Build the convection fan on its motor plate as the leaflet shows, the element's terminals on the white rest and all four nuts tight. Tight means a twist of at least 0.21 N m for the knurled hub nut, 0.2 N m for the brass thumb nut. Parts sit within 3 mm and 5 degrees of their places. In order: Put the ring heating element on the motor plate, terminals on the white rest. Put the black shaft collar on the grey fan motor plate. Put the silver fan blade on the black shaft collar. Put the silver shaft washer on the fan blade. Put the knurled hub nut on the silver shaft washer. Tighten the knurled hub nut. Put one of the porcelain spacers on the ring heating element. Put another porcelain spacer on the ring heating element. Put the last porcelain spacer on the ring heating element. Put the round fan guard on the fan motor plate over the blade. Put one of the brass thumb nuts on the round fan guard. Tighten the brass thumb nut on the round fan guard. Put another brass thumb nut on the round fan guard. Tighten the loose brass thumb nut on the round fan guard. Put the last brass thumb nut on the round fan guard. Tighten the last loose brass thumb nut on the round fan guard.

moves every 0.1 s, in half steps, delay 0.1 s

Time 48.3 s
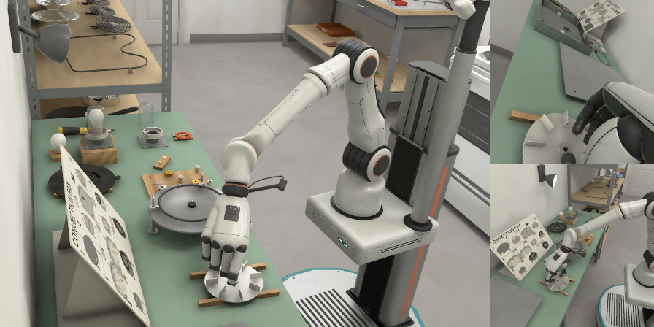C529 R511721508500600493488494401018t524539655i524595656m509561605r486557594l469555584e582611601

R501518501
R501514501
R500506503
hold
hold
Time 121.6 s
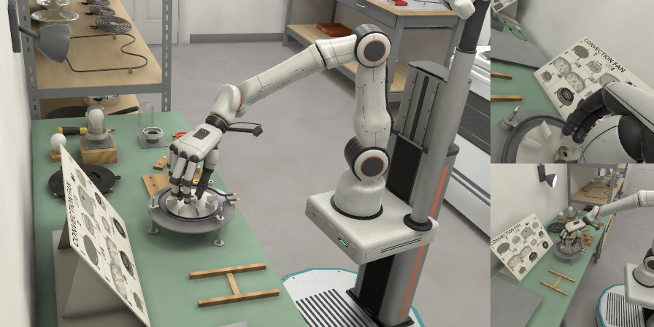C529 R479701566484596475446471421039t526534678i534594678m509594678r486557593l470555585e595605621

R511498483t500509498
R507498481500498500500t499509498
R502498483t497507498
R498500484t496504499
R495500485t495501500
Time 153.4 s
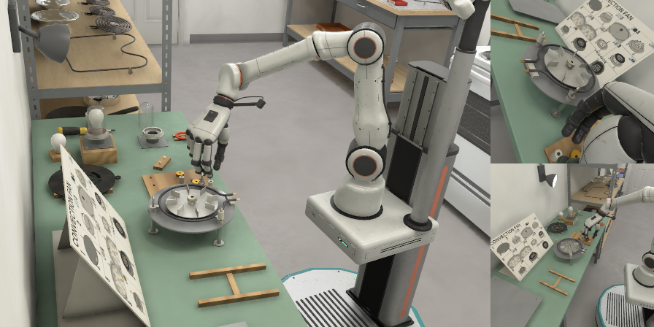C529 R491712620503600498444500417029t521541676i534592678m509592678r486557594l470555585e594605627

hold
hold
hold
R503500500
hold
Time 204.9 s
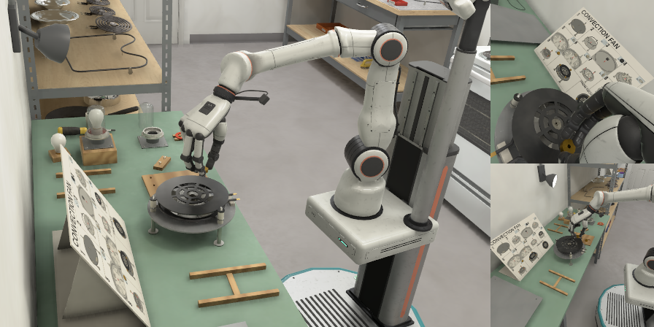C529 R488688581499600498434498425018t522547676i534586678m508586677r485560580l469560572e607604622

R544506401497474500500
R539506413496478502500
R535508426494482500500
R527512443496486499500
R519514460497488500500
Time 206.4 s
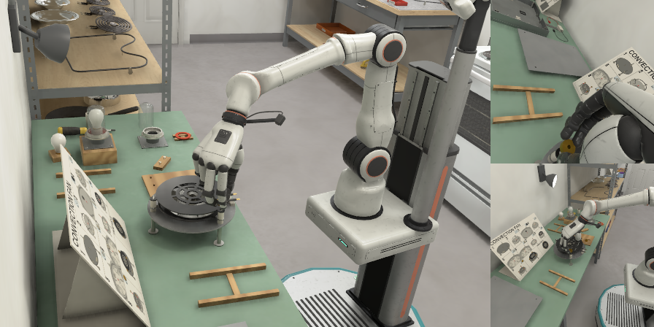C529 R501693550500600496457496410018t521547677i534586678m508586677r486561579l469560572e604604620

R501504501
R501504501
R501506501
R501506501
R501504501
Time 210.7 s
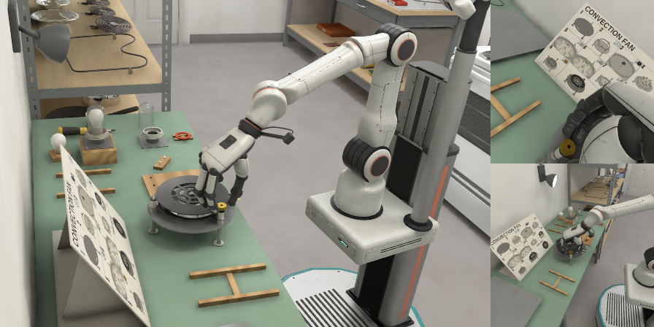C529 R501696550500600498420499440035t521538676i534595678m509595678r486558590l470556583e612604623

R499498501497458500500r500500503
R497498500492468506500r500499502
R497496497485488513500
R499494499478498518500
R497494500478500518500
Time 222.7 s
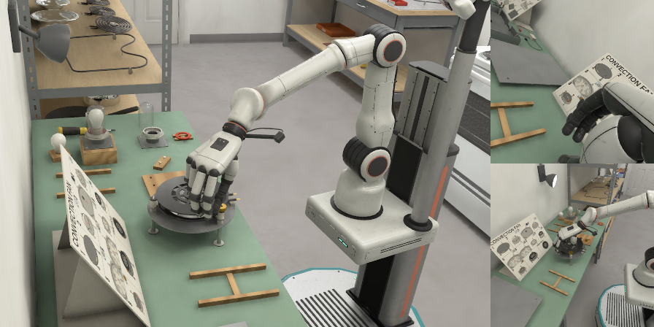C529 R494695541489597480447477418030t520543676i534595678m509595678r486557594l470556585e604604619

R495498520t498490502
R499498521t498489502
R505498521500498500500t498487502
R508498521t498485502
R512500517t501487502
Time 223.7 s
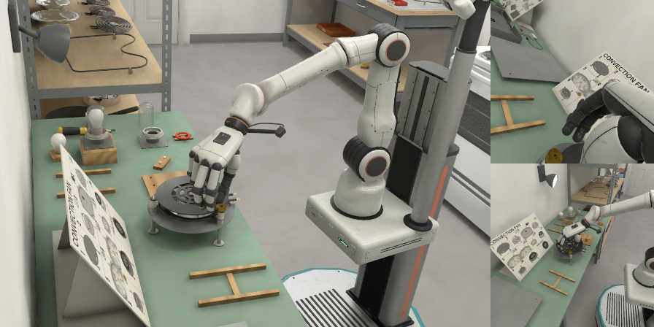C529 R496695548489597480448477418042t518532677i534595678m509595678r486557594l470556585e608604621

R520502494500498500500t506502500
R518500492t506503500
R514500488t505504500
R512500484t504506500
R509498481t504508499
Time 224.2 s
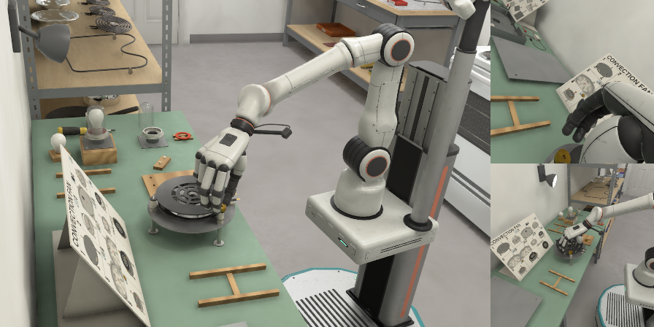C529 R500695547488597480449477417043t521530678i534595678m509595678r486557594l470556585e611604622

R504498482t502510499
R498498482t500510498
R497498480t500512498
R491498483t498513498
R487498488t496509498
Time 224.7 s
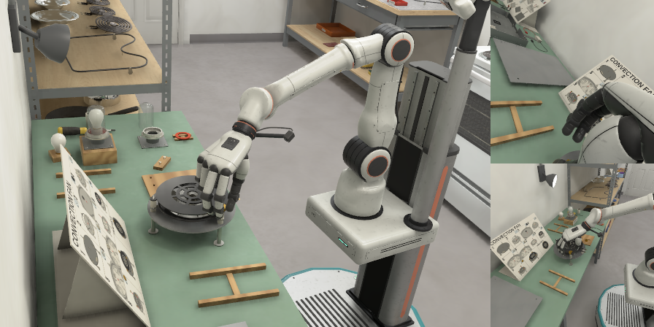C529 R501695542489597480448478417036t526538677i534595678m509595678r486557594l470556585e609604622

R484496491499498501500t495506498
R483496492t494501499
R483498498t495498500
R483498500t496496501
R485498505t498495501
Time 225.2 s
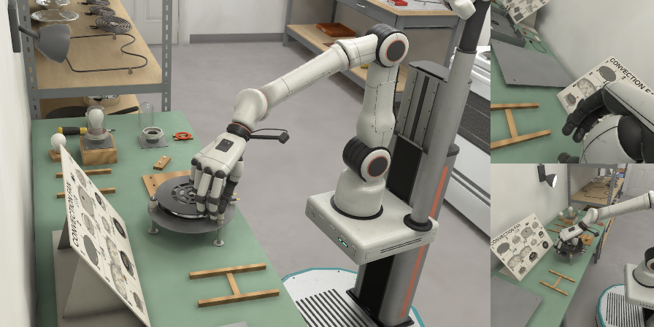C529 R497695540489597480449477417029t521545675i534595678m509595678r486557594l470556585e605604620

R487498507t498494501
R488498510t498493501
R489500512500498500500t498492502
R493500510t498492502
R499500507t498491502
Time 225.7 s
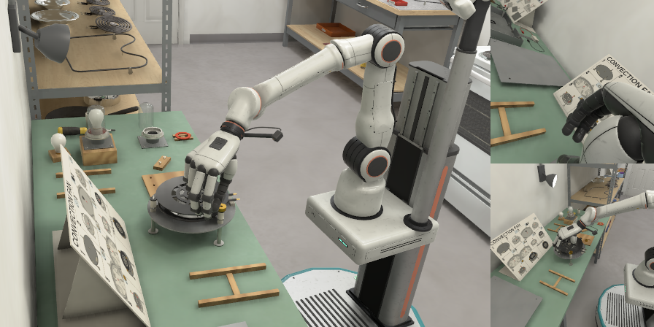C529 R493695541490597480450477417031t522542676i534595678m509595678r486557594l470556585e602604619

Rt499492501
Rt500492501
R503500506t500491501
R502500510
R500500517t501490501
R502500521t501489502
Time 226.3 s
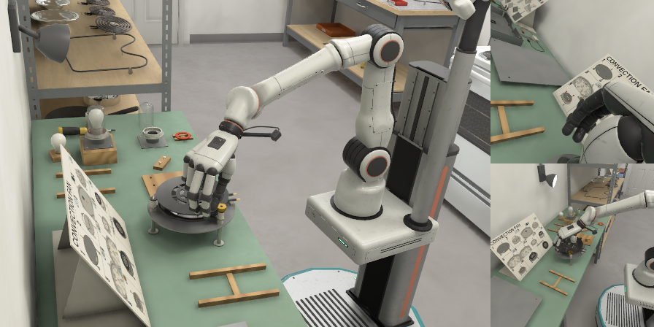C529 R493695542489597479450477417033t520541676i534595678m509595678r486557594l470556585e602604619

R505500521t501487502
R510502518t501486502
R513502515
R517500514t503490501
R520500514t504491501
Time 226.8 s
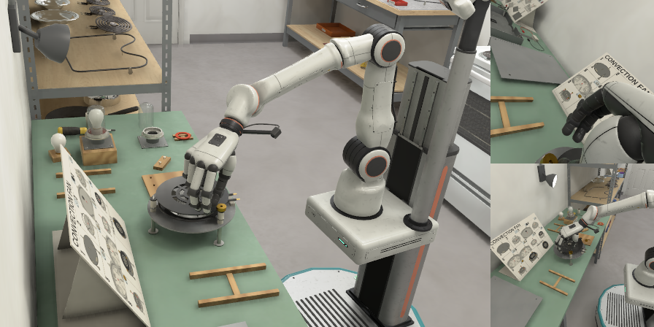C529 R493695547489597480450477417039t518535677i534595678m509595678r486557594l470556585e605604620

R520500508t505496501
R518502504500498500500t505499501
R518502498t505501501
R518502495501500499500t505503500
R514504500508500497500t503504500
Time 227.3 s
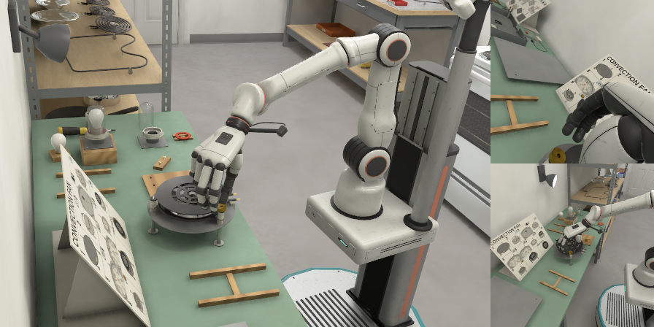C529 R498695548489597480451477416043t522530678i534595678m509595678r486557594l470556585e609604622

R509506503515500495500t503505499
R506506503518500495500t502505499
R506504506520500497500t499504499
R506502506520500497500t497502500
R504502504517502497500t497501500
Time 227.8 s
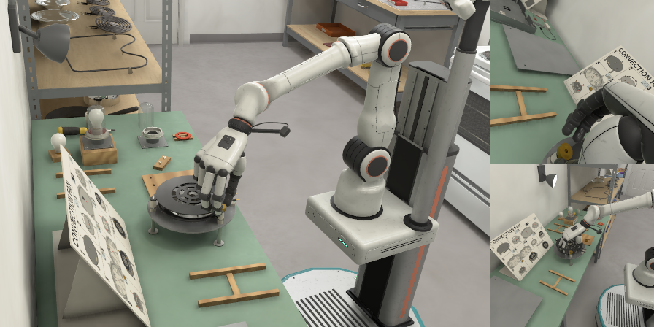C529 R500696549493599493450490414037t524536677i534595678m509595678r486557594l470556585e608604621

R502502504511502497500
R502500504504500498500
hold
hold
Rt500504500i499497500m500497500
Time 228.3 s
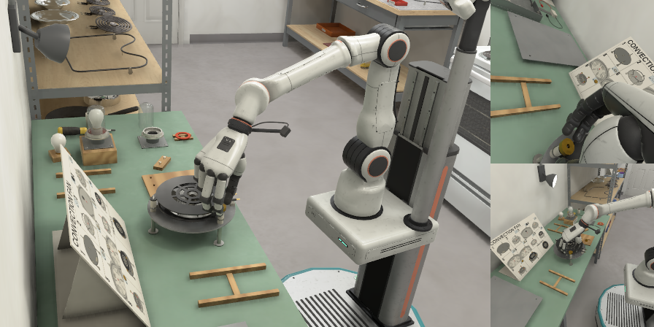C529 R501697551495600502450499414036t521538677i534595678m509595678r486557594l470556585e607604621

Rt500505500i499495500m500495500
Rt500505500i500495500
Rt500505500i500495500m500495500
Rt500504500i500495500m500495500
Rt500504500i500495500m500495500
Rt500505500i500500499m500495500
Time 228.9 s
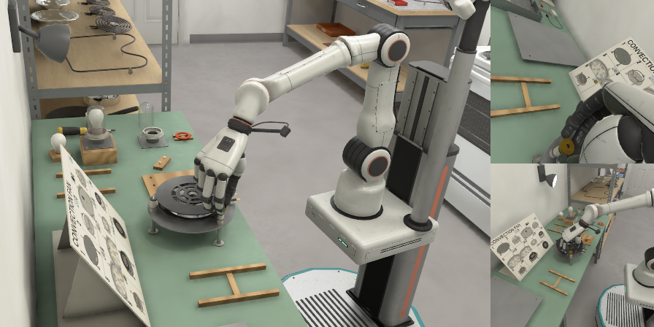C529 R501697551495600502450499414022t522545677i534588678m509588678r486557594l470556585e607604621

Rt499500500i500501500m500495500
Rt500502499i500497499m500500499
Rt501514496i499490498m500495497r500501497l500500498
Rt502522493i498488497m500491496r500500496l501500496
R501500501t502524492i498487496m499489495r500500496
Rt503525491i497487495m499489495r500500496l501501496
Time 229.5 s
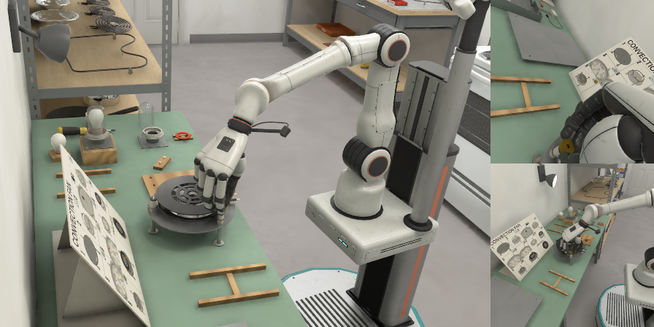C529 R501697551495600502450499414016t521548676i534586678m509584677r486557591l470556583e607604621

R500500500r500500496l501501496
R500502500500504500500i497487496r500501496
R500500500499520501500t504527490i498486495m500489495r500501496l500501497
R501502501497534503500t504530489i497484495m500487495r500501496l500501497
R501502501497540503500t505534487i497482494m499486494r499501496l500501497
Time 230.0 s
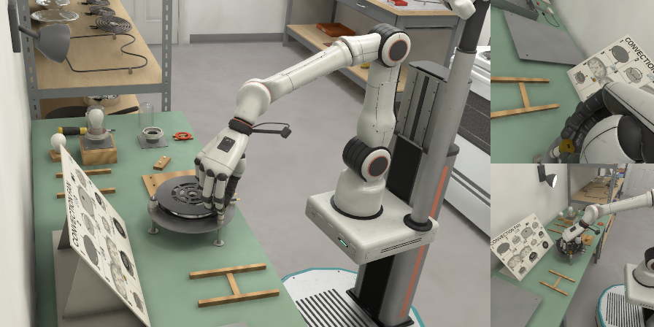C529 R501697550495600501441498419015t520548676i534586678m509584677r486558585l470558577e610603622

R501502501500540503500m499485493r499501497l500501497
R501502501500538503500t507534487r499501497l500501497
R501502501499538504500t508534487r500502498l500501498
R501502501499538504500
R500502500499536501500
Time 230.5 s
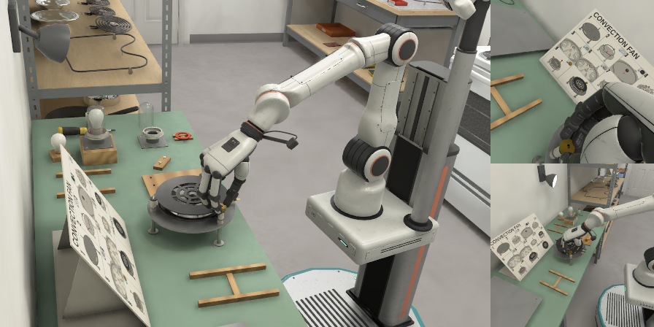C529 R501697550493600501416495445015t518549676i535585678m509585678r486559580l469559573e614604624

R500502500499538501500t511534486m499483492r499502499
R501502501500540503500
R501500501499542504500
R500500500499542504500
R500500500500542503500t513534487
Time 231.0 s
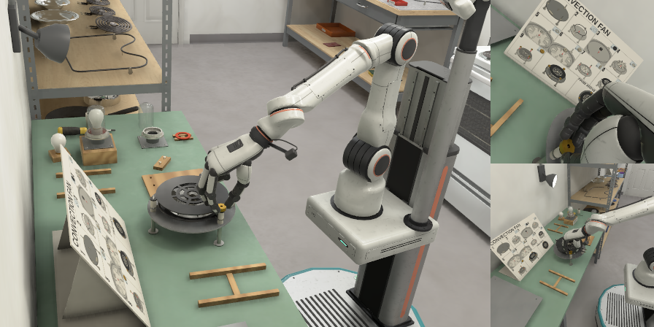C529 R501697550492600501403492479014t517549676i535584678m509585678r485561579l469560572e613604624

R499500499500544503500
R499500499497544503500
R499500499497542503500t515534487i495483494
R497500497500542503500
R497500497500544503500t518534486i495483493
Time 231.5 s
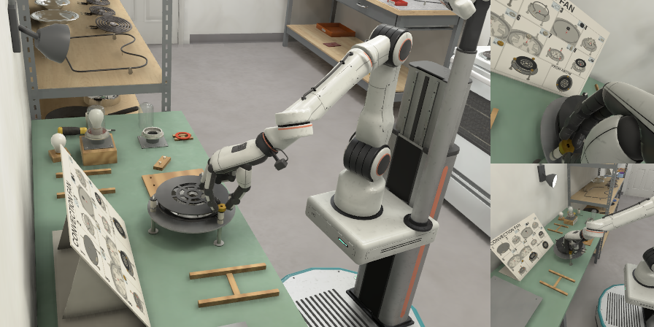C529 R502697550491600502401490514013t515550675i535584678m509583677r485561579l469560572e608604620

R497500497499544501500
R497500500499544501500
R497500500499544501500t520534486
R497500500499544501500
R497500500499536501500
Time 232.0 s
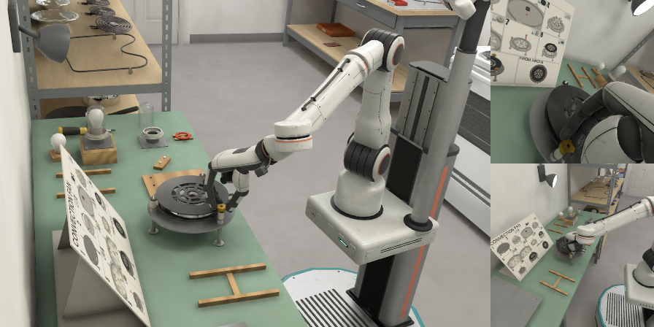C529 R502698550490599504417489555014t520549676i534584677m509584677r485561579l469560572e599605608

R499500501
R497500503500506500500
hold
hold
R499500504500516503500
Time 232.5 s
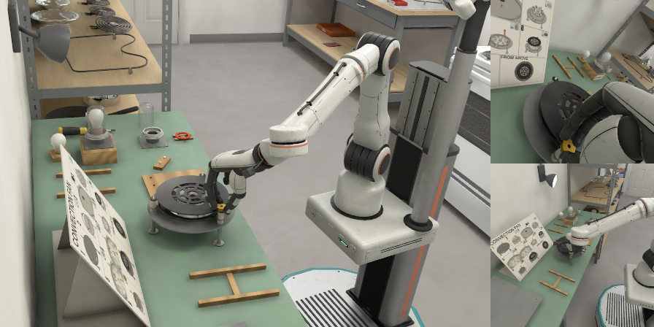C529 R501698550491599505423490563014t520549676i534584677m509585677r485561579l469560572e598606606

R499500501500530503500
R499500501499534501500
R497500503499534501500
R499500504499534501500t515534486m498481491
R499500504499532501500
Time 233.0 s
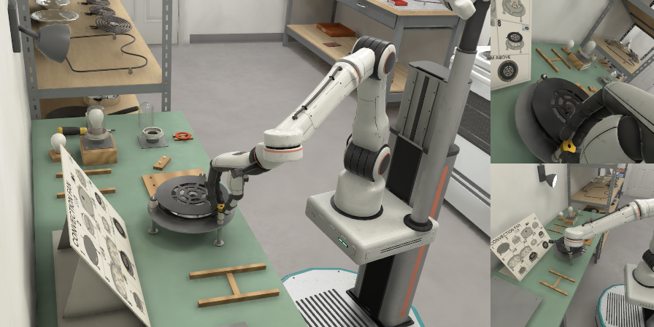C529 R501698549490599506441489580014t520549676i534584677m509585678r485561579l469560572e592608599

R499500504499522501500
hold
hold
R500498506t513526491i497487496m501486494
R500496506500500500500t505509498i499496499m500495498
R500496506501484499500t500499500i500501500m499500500
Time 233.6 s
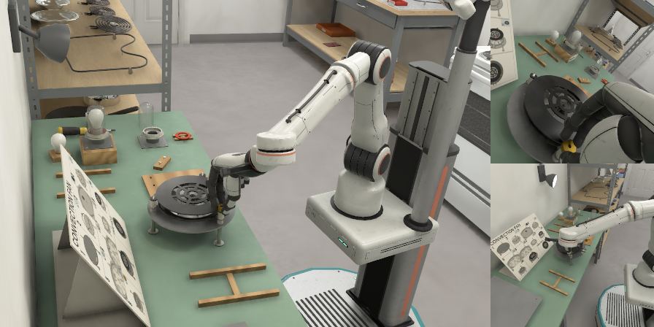C529 R501698549490599507449489586014t519549676i535583678m508585678r485561579l469560572e591609597

R500496506503464497500t500499500i500502500m499501500
R502496504503454497500t501499500i500503500m500502500
R502498504501452499500t500499500i500503500m500503500
R503498506501452499500t500495499i500505500m500506500r500499502l500499502
R503498506501450499500t501494500i499505500m501505500l500500504
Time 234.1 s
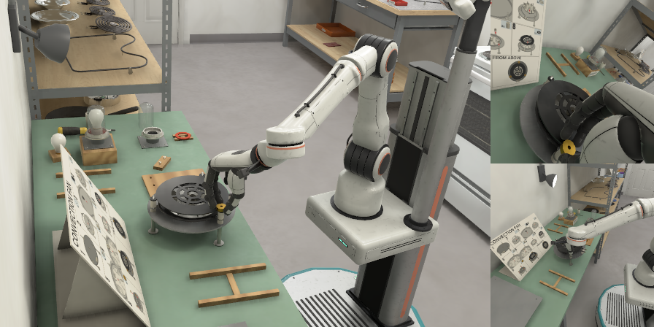C529 R501697549491599506425489565020t520545676i535586678m507587678r485561579l469560572e597606605

R502496504501450499500r500497508l500498505
R502498504503452497500t501499500m502501500r500498506l502497508
R502498504503452497500i500501500r501496506
R502498504501450499500t501501500r501498505l500500504
R502496504501450499500r500499504l500500503
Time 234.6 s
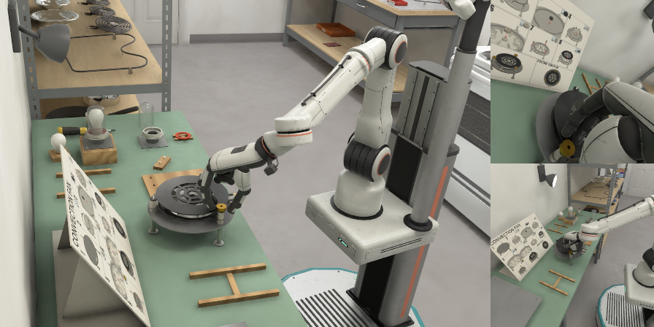C529 R501697550491600504403490520030t521541676i534592678m509592678r486556588l470556582e607604619

R502496504501454499500
R500496503499472499500r500501502
Rr500501502l501499501
Rr500501502
hold
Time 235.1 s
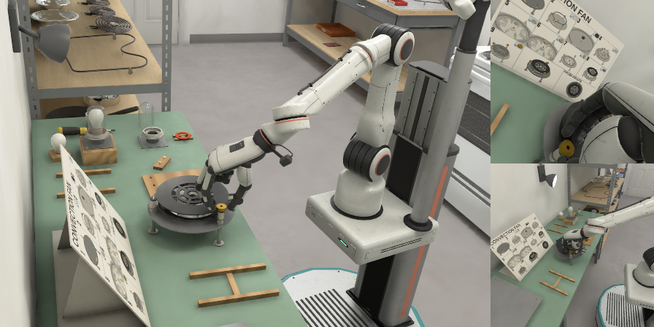C529 R501697550492600503401492493030t522541676i534592678m509592678r486557592l469556584e611603623

hold
R500500503
Rt500504500i500496500m500495500
hold
Ri500496500m500495500
Rt500503500i500496500m500495500
Rt500503500i500496500m500495500
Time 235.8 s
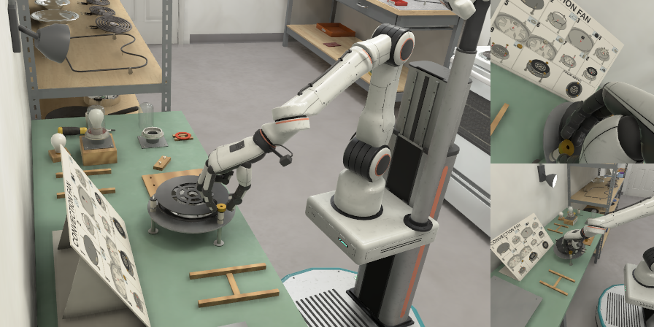C529 R501697550491600502401491494022t522544676i534588678m509587678r486557594l470555585e611604623

Rt500498500i500496500m500495500
Rt500501500i499500500m500499500
R501500501t501514496i499495498m499494497r500500498l500501498
Rt502527492i498489496m499488494r500500496l501500496
R501502501t503535487i497483494m499484492r500500496l501501496
R501502501500508500500t503530489i497485495m499486493r500500496l501501496
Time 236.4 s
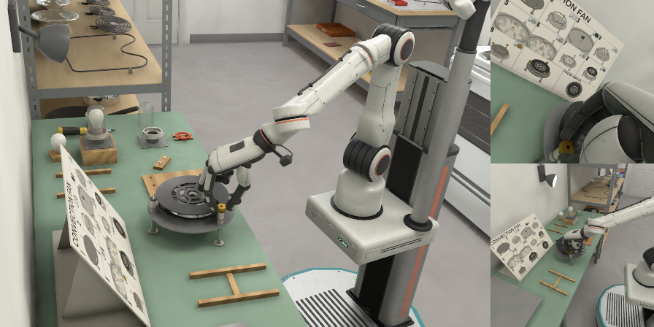C529 R501697550491600502401491494015t522547676i534584677m508583677r486557591l470556582e611604623

R500502500499524501500t502524492i498487496m500488495r500500496l501501496
R500502500499536501500t503527490i498486495m500486494r500500496
R500502500499542501500t505531488i497484494m500484493r500501496l500501497
R500502500499542501500t506533487m499483492r499501496l500501497
R500502503499542501500t508533487m498482491r499501496l500501497
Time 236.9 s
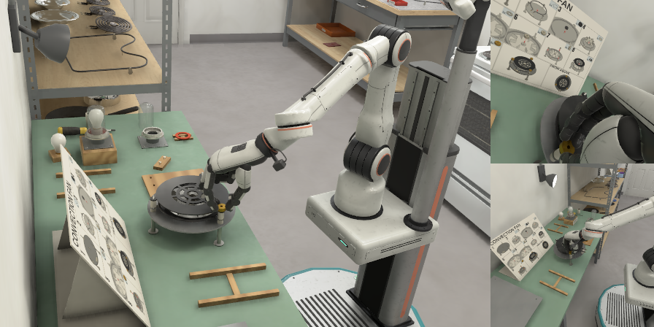C529 R501697550491600503403490521014t517548676i534583677m509584678r487557584l470557577e606604618

R500502503499542501500t510533488r499501497l500501497
R502502504499542501500t513532488r500502498
R502502504499542501500m500481491r500502498l500501498
R502502504499542501500t517532488
R502502504500534500500t518533488m499480490r499502499
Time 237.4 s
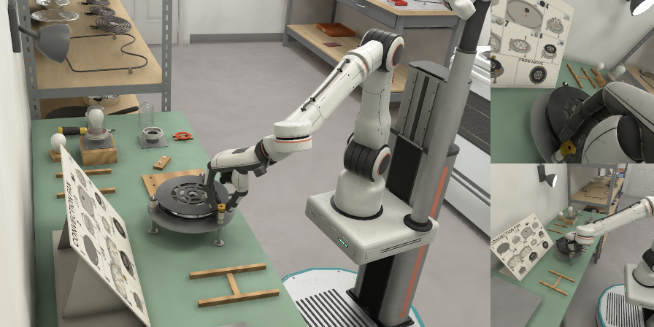C529 R501697550489599504417489555013t512549675i534581677m509585678r486559580l469559573e599605608

R501502501500518500500
Rt519533487m498482491
Rt520533487i496485494m499485493
hold
R499502499499508499500
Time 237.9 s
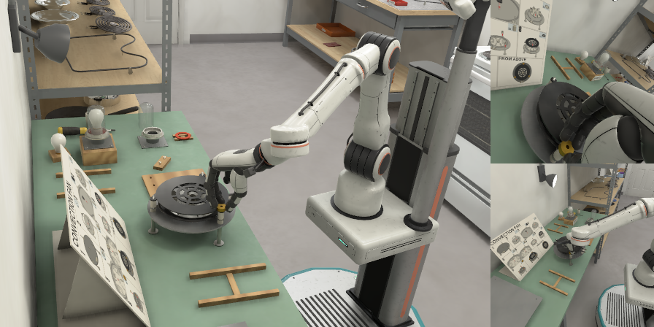C529 R501697550489599505424488564011t513549675i534583677m508581676r485561580l469559572e598606607

R499504499499522499500t521533487i496483494m500486494
R499504499497530500500
R499504499497534500500t523533487i496483493
R497504497497534500500
R497504497499534499500
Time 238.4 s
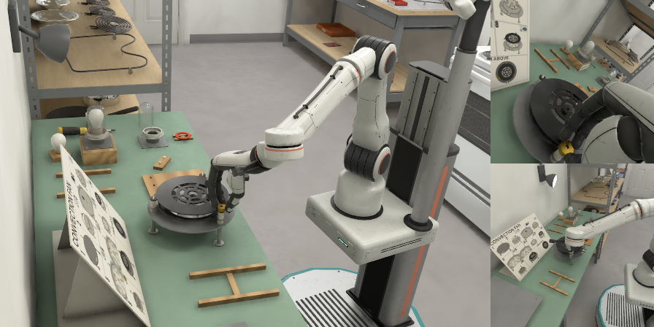C529 R501697550489599506441489580012t517548676i534582677m509583678r485561580l469559572e593608600

R497506500500526500500
Rt503533487i497488496m499484492
Rt502527490i498492498m499486493
R497512503t503522492i498494498m499488494l501500501
Rt505517495i499497499m500490496r500500501l501499502
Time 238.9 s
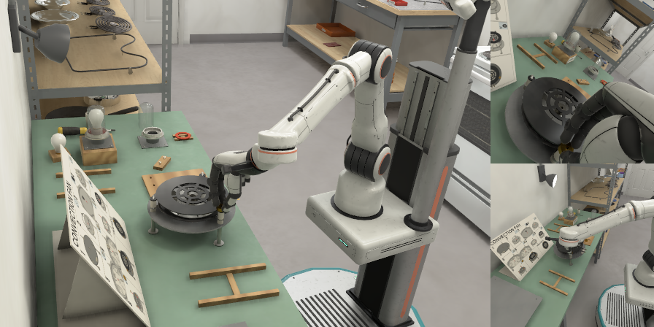C529 R501696549489599507450489586010t520550675i533578676m509583678r485561580l469559572e591609597

R500512503500502497500t502509498i500498500m500495498l500500501
Rt500501500i501500500m500499500r500500499l500500499
Rt500499500i500501500m500501500
Ri500503500r500500499
R499512501t500499499i500504500m500502499
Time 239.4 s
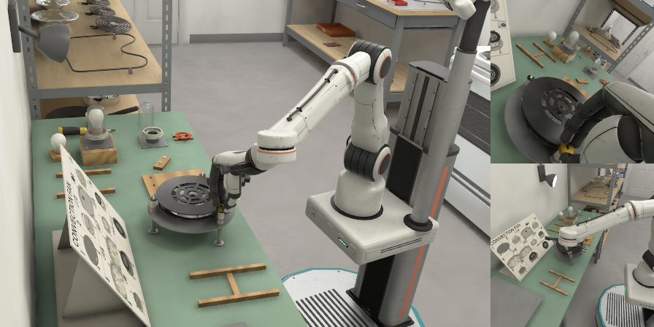C529 R501696549490599507451489586013t519547676i533578675m509585678r486561580l468559572e590609597

Rt501498500i500505501m500503500
R500510503t501492500i501514503m500510500r500500504l501498505
Rt502491501i501519504m500511500r500498505
Ri501522504m500507500r500496506l501498508
Rt501498501i500508501m500501500r500498507l501499506
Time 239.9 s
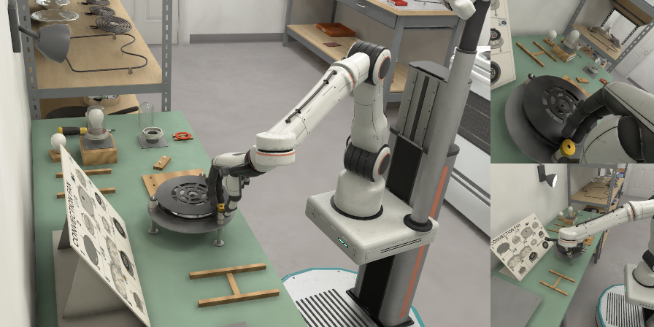C529 R501698550490599507451489586037t521538676i534597678m509596678r486558585l469557578e590610597

Rt501501500i500498500r500499506l500500504
Rr500500506l500500502
R499488507500496500500i500496500r500500503l500500502
R493470516499488499500r500500503
R484460532499476499500
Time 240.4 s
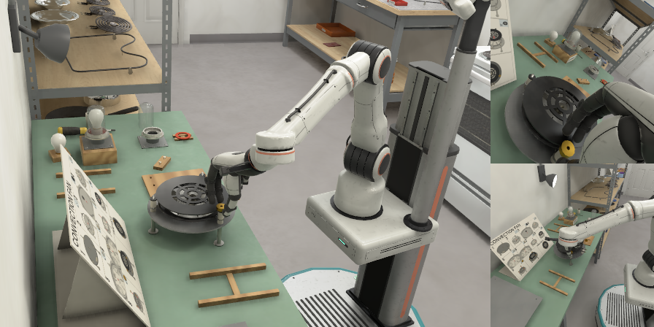C529 R501696550491599507449489585035t521538676i534595678m509595678r486557593l469556583e590609597

R473462552499460499500l501499501
R468472563497450497500
R468478566496446499500l501499501
R468484566497448500500
R468488566499448499500
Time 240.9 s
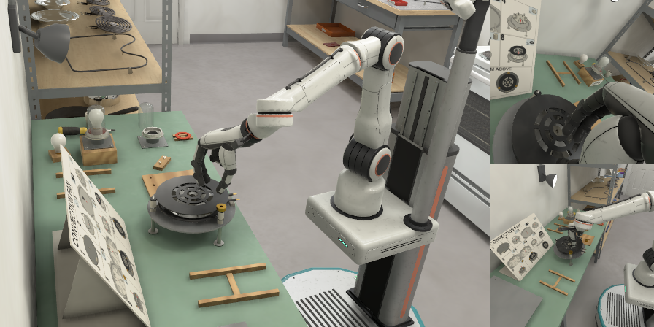C529 R493689564492600501418493557035t521539676i534594678m509595678r486557594l470555584e601604614

R468492566499446499500
R466496567499446499500
R468496560499452501500
R472496553499458501500
R476498546499464501500
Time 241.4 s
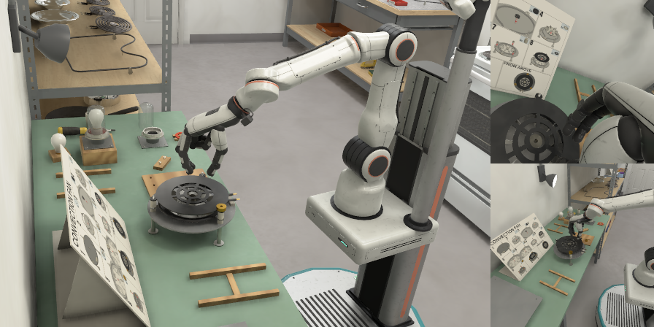C529 R484687580496600497401496512035t521539676i534594678m509595678r486557594l470555585e613604623

R477500542499466501500
R477502542500468500500
R478504540500468500500
R478506540499468499500
R477508542499468499500
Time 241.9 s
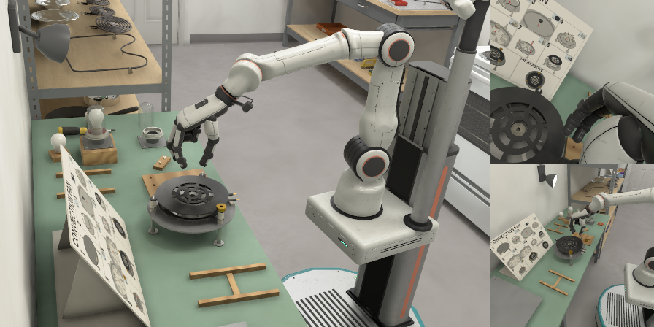C529 R477688592498600496403497476035t521539676i534594678m509595678r486557594l470555585e609604622

R478512543500466500500
R477516544500464500500
R474524547500460497500
R472534550500458497500
R470552552501456499500
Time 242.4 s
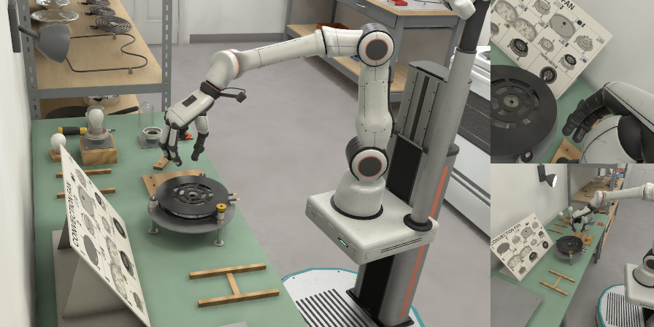C529 R470694604501600497418499443035t521539676i534594678m509595678r486557594l470555585e594605623

R472568550501458499500
R478578540500466500500
R488576524500480500500
R497564511500490500500
R500548506500496500500
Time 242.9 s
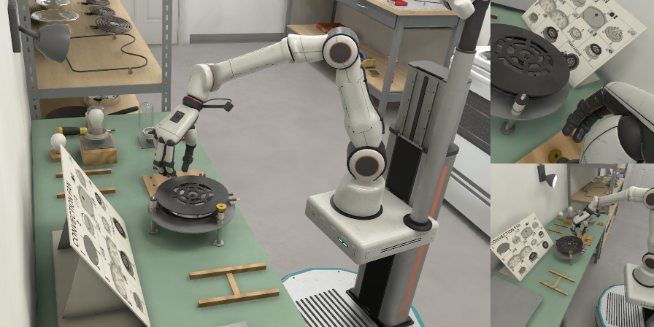C529 R465713613503600497436500424035t521539676i534594678m509595678r486557594l470555585e575611628

R500526503
R501508501501500501500
hold
hold
hold
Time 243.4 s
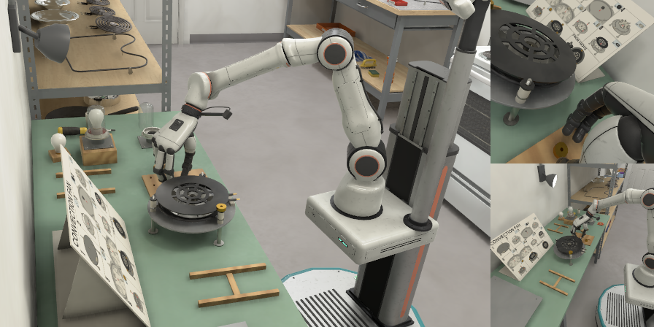C529 R465717614502600498436500423035t521539676i534594678m509595678r486557594l470555585e574611628

R501498499
R503498497
R503498497
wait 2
R503506500
R503514500
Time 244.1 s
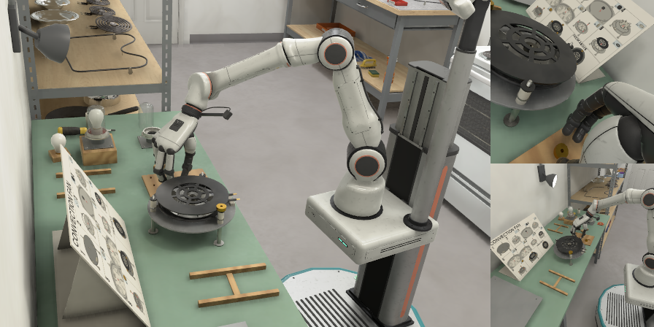C529 R465717613502600498436500423035t521539676i534594678m509595678r486557594l470555585e574611628

R504518501
R501516501
R501514501
R503514500
R503508500501500501500
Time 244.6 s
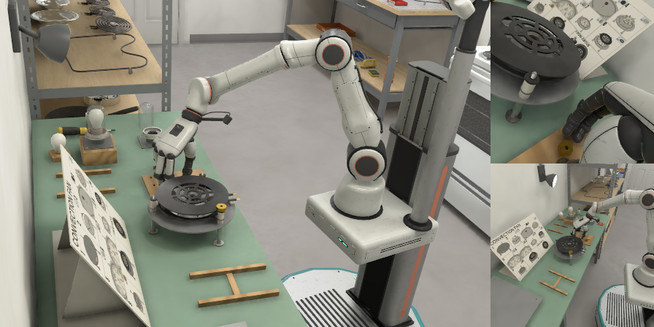C529 R465721613502600498436500423035t521539676i534594678m509595678r486557594l470555585e573612628

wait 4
R501500501
Rm501500500
Ri500500499
hold
hold
R503500500
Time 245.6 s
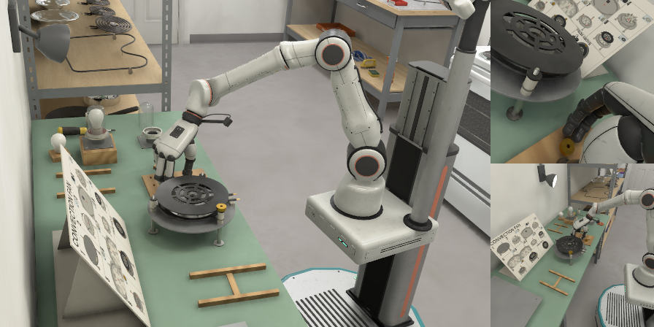C529 R465722614502600499436500423034t521539676i534594677m510595678r486557594l470555585e572612628

Rt500505500i500496500m499495500
Rt500510500i500491500m499489500
Rt500511500i500490500m500488500
Rt500510500i500490500m500494500
Rt500500499i500501500m500500499
Rt500505498i499500500m500499499r500500498l500500499
